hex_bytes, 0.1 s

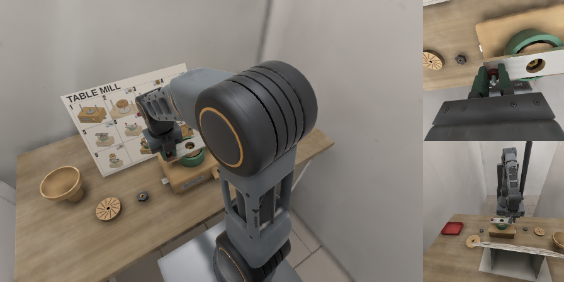R -136 512 390, 0 100 0, 86 0 51, 21. Base. Camera 662, 0 76 65, 100 0 0

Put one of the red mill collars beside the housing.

8018007AE800800800FF2800800800
